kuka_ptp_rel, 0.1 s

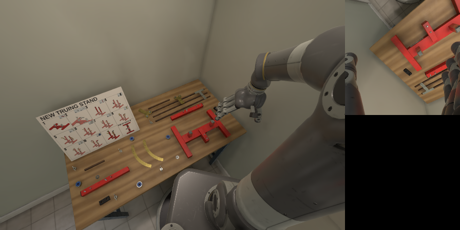R joints -3 3 -10 126 -15 60 -113, 447 -44 280, 0 0 -100, 0 100 0, 152, tips 0 -92 176, 30 90 178, 0 90 178, -30 90 178. Torso joints 853. Base. Camera 9 172 860, 54 12 -83, 22 -98 0

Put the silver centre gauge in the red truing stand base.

PTP_REL {A1 -0.02, A2 -0.10, A3 0.01, A4 0.08, A5 -0.03, A6 -0.01, A7 0.06}
SET_base({forward 4.9, left 0.1, turn_left 3.50})
